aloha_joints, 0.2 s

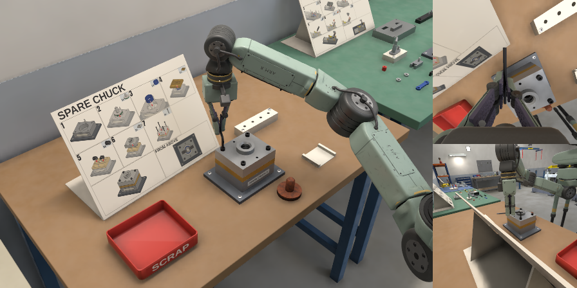R joints 24 109 -75 58 -80 111 -111, 831 73 143, 0 1 -100, -51 -86 -1, 5. Torso joints 564. Base. Camera 81 730 880, 59 -51 -63, -66 -75 -1
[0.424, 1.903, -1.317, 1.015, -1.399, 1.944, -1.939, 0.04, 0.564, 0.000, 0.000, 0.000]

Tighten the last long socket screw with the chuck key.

[0.456, 1.905, -1.313, 1.053, -1.385, 1.940, -1.779, 0.00, 0.564, 0.000, 0.000, 0.000]
